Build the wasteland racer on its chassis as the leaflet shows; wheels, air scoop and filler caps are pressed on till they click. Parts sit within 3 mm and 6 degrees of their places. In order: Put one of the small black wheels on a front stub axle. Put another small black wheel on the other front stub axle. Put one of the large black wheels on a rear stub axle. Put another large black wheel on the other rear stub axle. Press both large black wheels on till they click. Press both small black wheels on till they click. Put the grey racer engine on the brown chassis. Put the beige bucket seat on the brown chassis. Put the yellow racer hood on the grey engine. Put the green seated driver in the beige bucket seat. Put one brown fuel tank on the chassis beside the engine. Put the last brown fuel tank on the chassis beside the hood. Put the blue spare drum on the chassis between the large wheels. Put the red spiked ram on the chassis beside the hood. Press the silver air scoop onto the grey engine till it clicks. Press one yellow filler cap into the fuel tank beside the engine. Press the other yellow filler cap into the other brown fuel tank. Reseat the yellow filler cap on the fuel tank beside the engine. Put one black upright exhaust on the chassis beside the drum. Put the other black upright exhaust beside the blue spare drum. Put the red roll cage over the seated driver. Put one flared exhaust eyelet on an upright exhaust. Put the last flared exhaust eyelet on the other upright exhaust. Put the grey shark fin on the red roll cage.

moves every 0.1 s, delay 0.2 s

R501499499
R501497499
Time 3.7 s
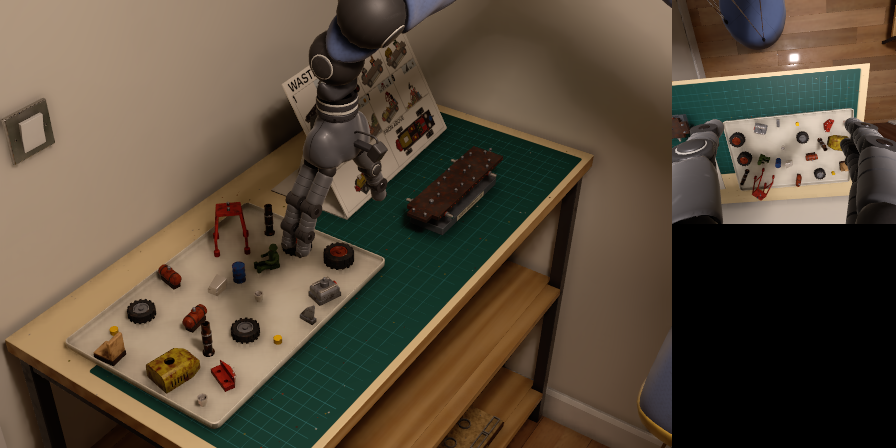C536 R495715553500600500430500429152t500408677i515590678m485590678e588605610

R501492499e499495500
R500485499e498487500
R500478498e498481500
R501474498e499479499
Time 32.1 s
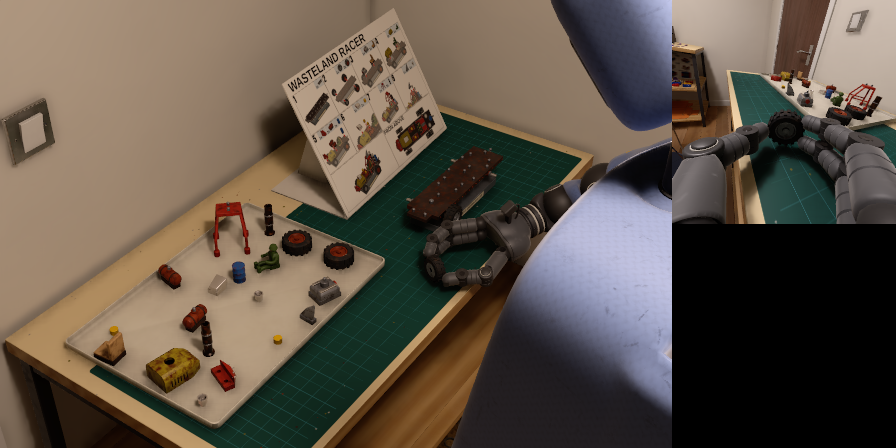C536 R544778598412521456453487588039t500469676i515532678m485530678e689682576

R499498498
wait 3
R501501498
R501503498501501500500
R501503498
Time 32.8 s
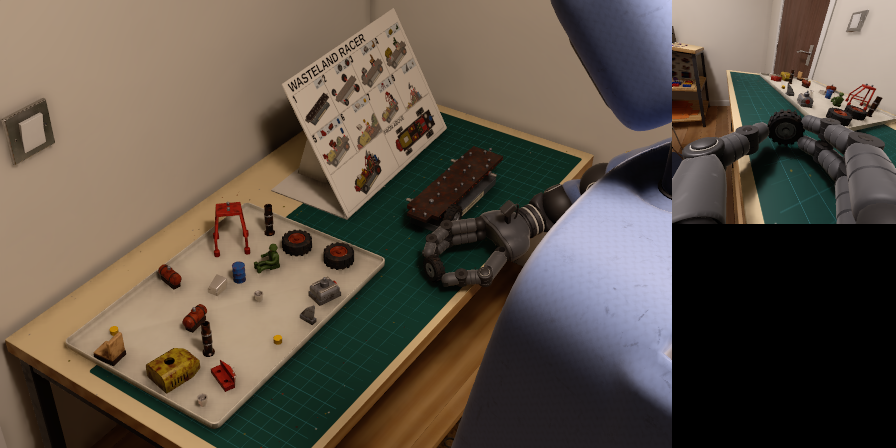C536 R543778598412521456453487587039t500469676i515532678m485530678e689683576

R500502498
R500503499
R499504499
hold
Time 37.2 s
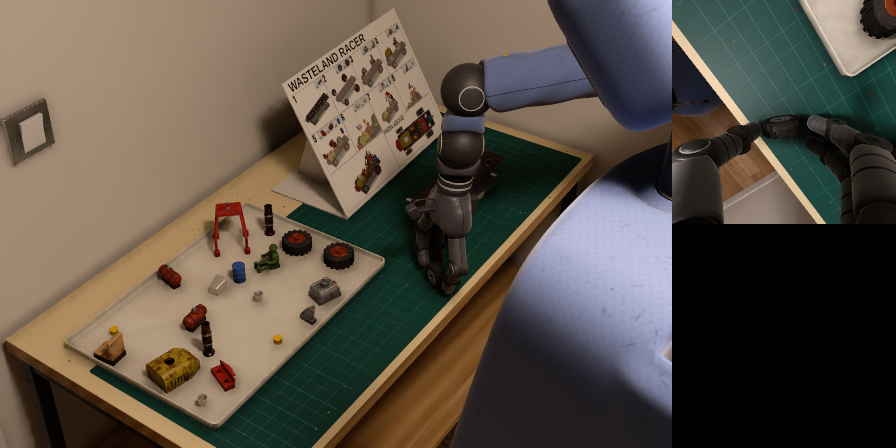C536 R542779597494600498472500596059t500459677i515540678m485540678e650665598

Re495494502
hold
hold
hold
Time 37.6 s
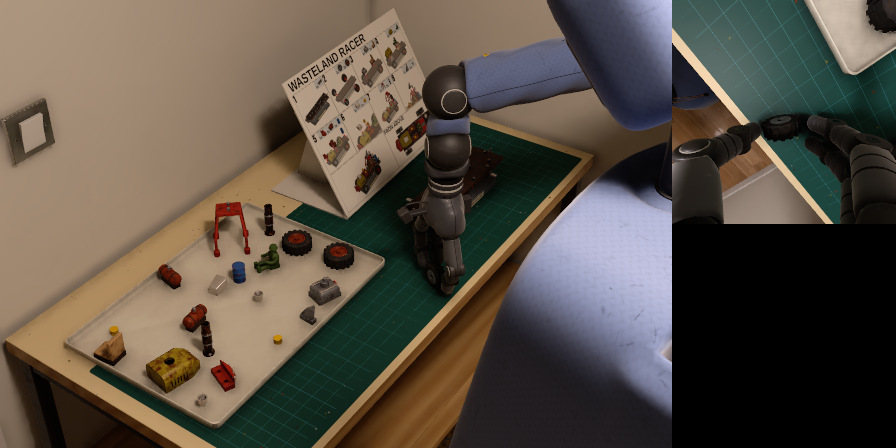C536 R542779597500600500473500596059t500459677i515540678m485540678e643660600

R500499496499500500500
R500499494
R500499496499500500500
R500499498
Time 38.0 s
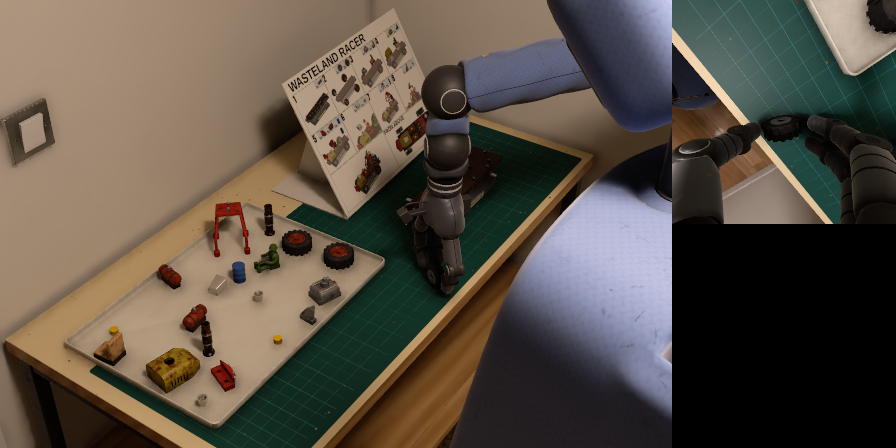C536 R541779597500600499473501596059t500459677i515540678m485540678e643660600

hold
hold
R500499498t500504500i500496500m500495499
Rt500512500i500489500m500487499
R500499499t500512500i500488500m500488500
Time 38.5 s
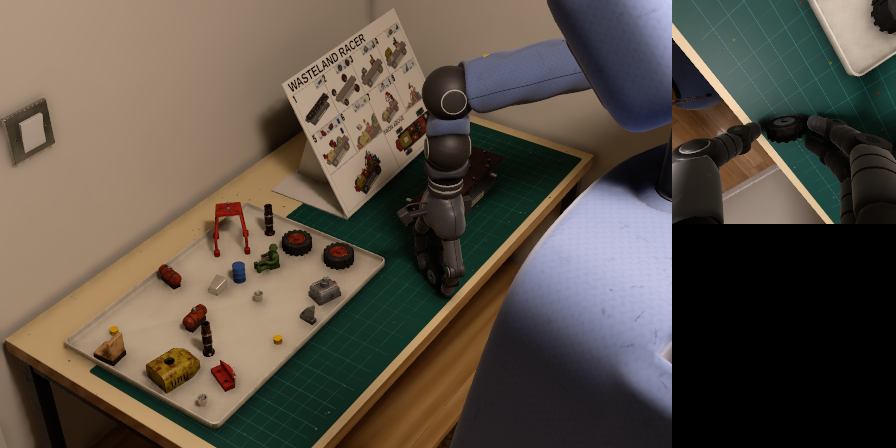C536 R541779596500600498473502596059t500459677i515540678m485540678e643661600

R500499499t500507500i500493500m500494500
Rt500502499i500498499m500500499
Rt500508497i500494498m500498498
Rt500514496i500489497m500493498
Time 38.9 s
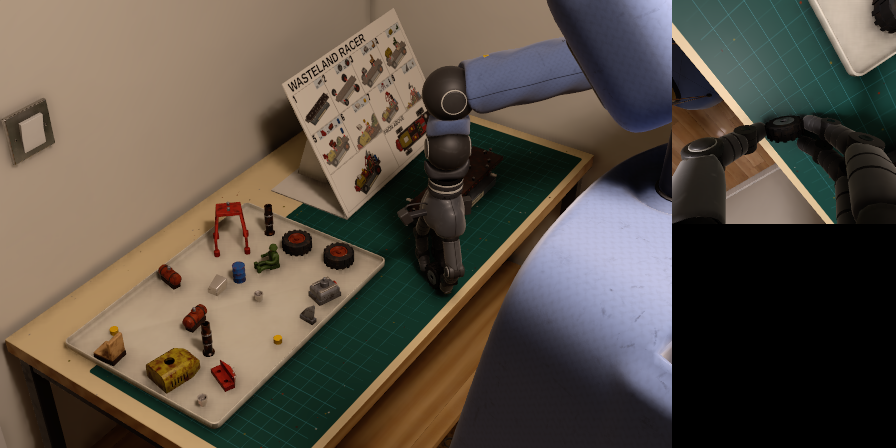C536 R542779596500600498473502596042t500466677i515533678m485529678e643661600

Rt500513496
Rt500513497i500485497m500493499
R500497499i500484496m500495499
R499492499t500512497i500483496e502495500
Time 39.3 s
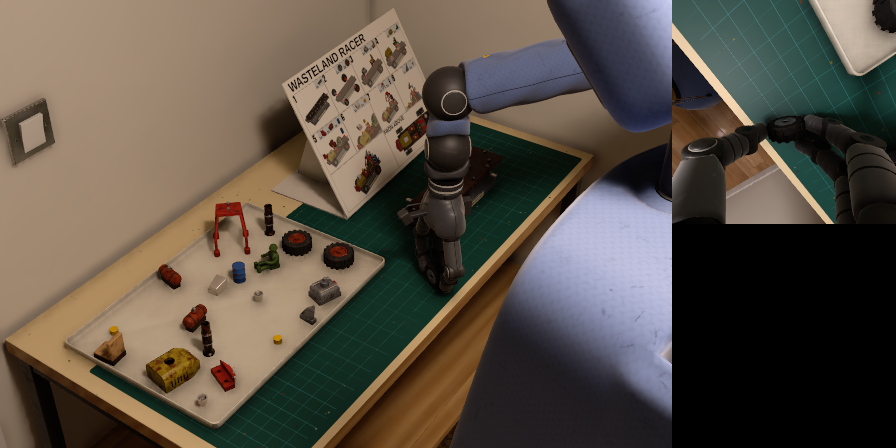C536 R542779596500600498473502596038t500469676i515535678m485524676e643661600

R499485500500498500500t500512497i500482496e498487501
R497476506500491499500
R494470514500483498500e488462504
R490468524500473497500e478459504
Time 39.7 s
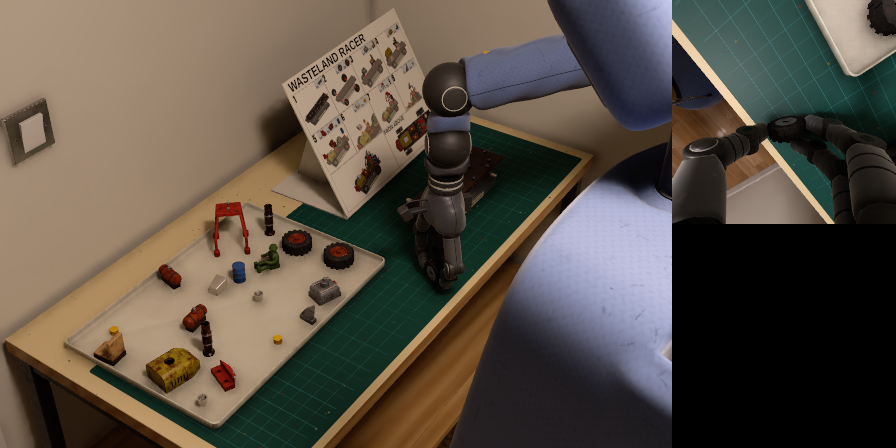C536 R541777596500600498472502596035t500470676i515535678m485520675e643658600

R487469533500465496500e475466504
R486476535500461496500e474480503
R486482536500460496500e474484503
R487487536501461496500e473487502
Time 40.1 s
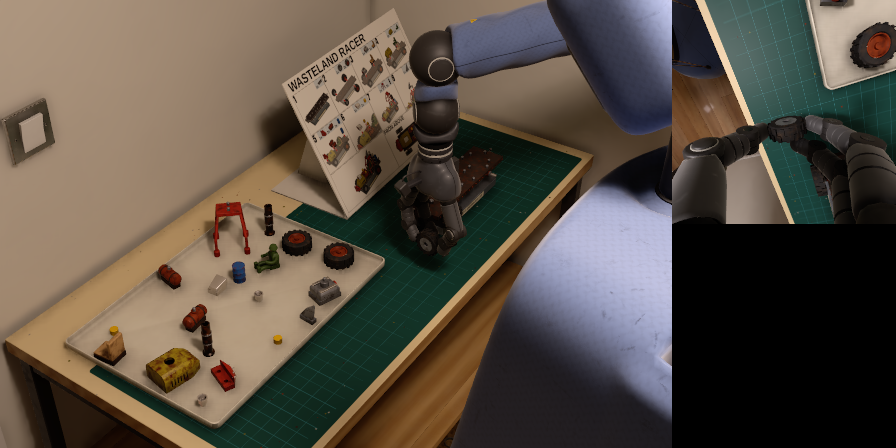C536 R538765606504600499439503579035t500470676i515535678m485519675e636644602

R487489536501461496500e472486502
R487493534501460496500e468477500
R487495535501460496500e468476499
R487498536501461496500e471487499
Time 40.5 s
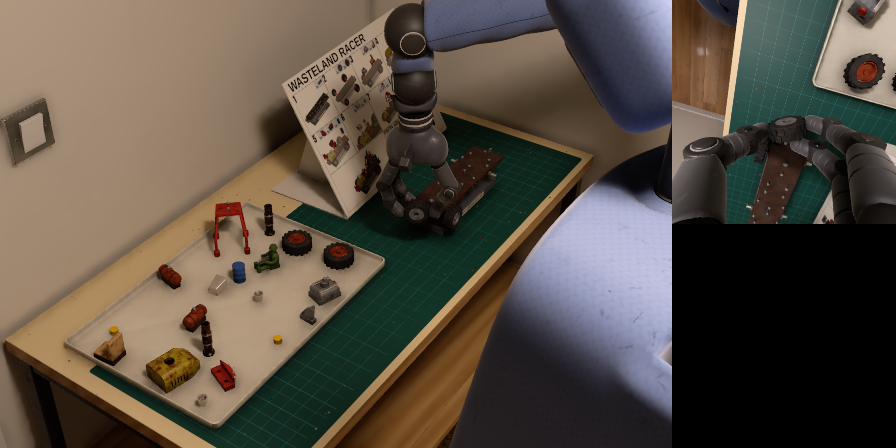C536 R533759622509600502406508533035t500470676i515535678m485519675e625637603

R488501537501461496500e473496500
R489508537501460496500e474500500
R491514536501462497500
R494523530501470498500
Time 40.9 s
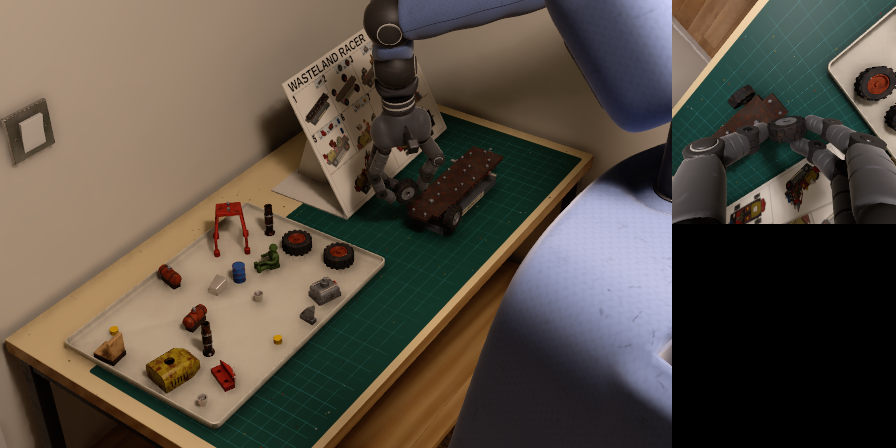C536 R527759641512599509406514469035t500470676i515535678m485519675e610629602

R499529521501480498500
R503526508502490499500
R505517499
R504507495
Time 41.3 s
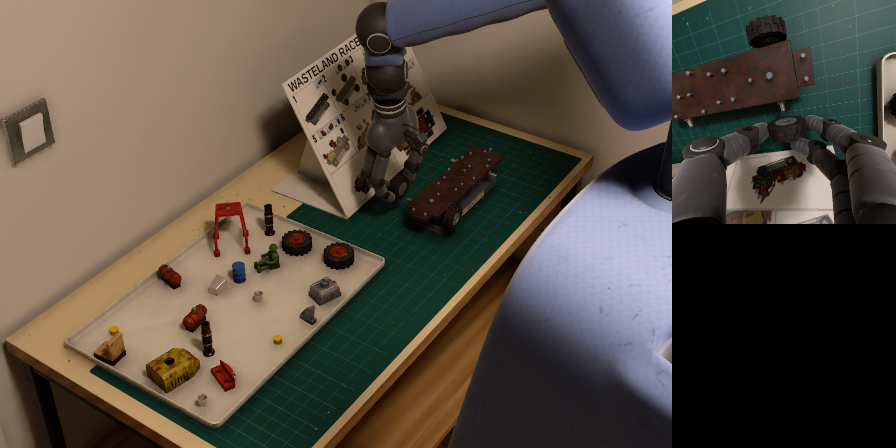C536 R525768652511599512425517437035t500470676i515535678m485519675e604633603

R502502496
hold
hold
hold
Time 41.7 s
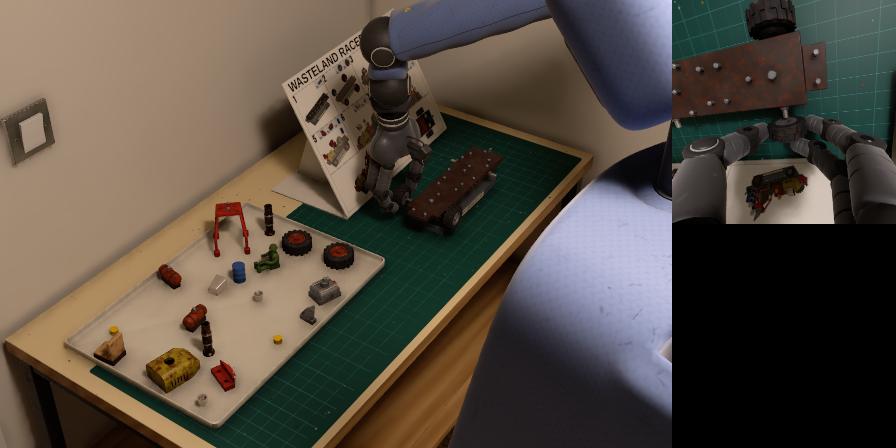C536 R527773652511598514426518435035t500470676i515535678m485519675e605635603

hold
hold
R501497498499501500500
R501497497499502499500
R503498496
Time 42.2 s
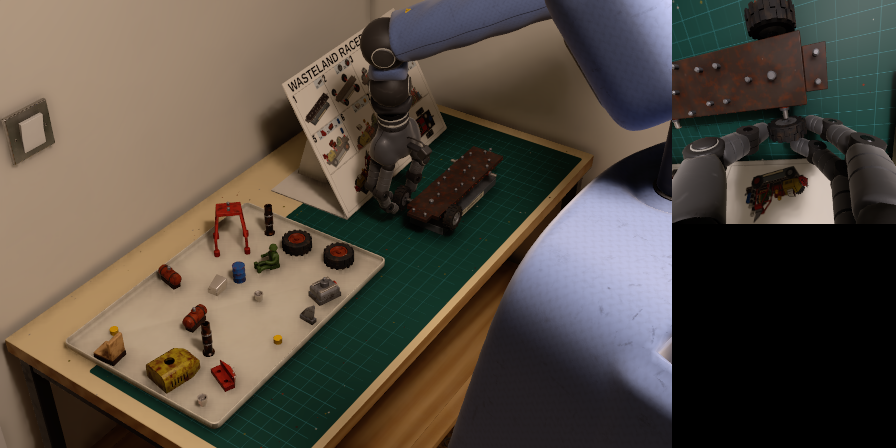C536 R527774652511598514426517435035t500470676i515535678m485519675e605635603

R504498495
R506498495
R505498495i500481495m500499500
R504498496
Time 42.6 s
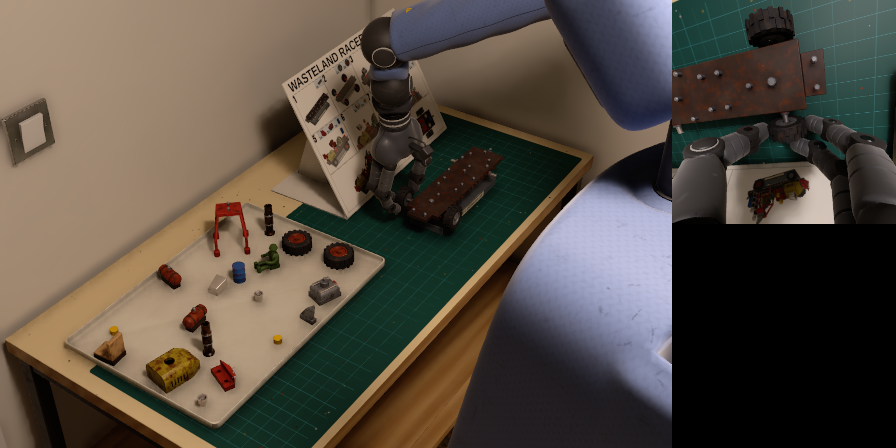C536 R528773651512598513425518436035t500470676i515535678m485519675e606635603

R502498497
hold
hold
R500499498t500508498i500485497
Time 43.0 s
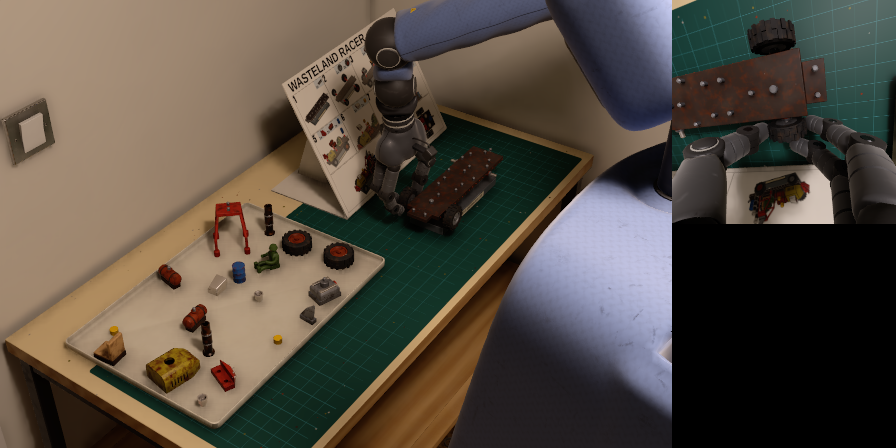C536 R529773650512598513425518436034t500470676i515535678m485519675e608635603

Rt500503499i500495499
R501499498t500499500i500501500m500501500
Rt500498500i500502500m500503500
Rt500497500i500503500m500504500
R500498498t500496500i500504500m500505500
R499491498t500491500i500508500m500516502
R498484497i500505499m500516502
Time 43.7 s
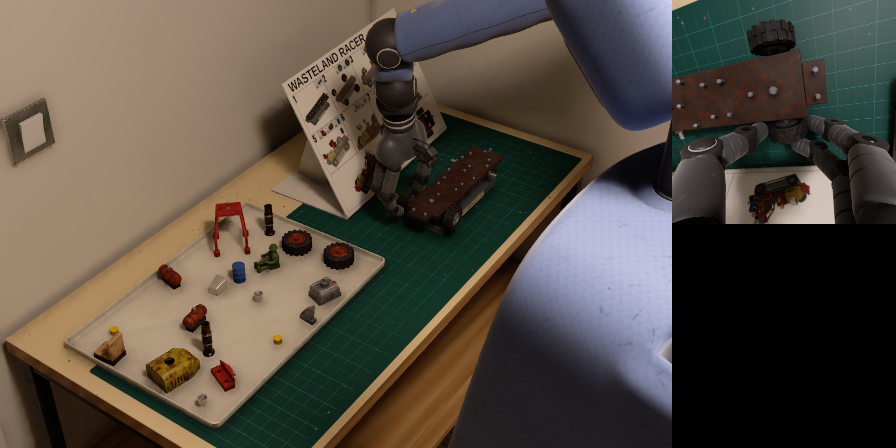C536 R530774650512598513425518436040t500467676i515538679m485521675e608635603

R498487497i500500499m500514502
Ri500497499
R500498499i500497500
hold
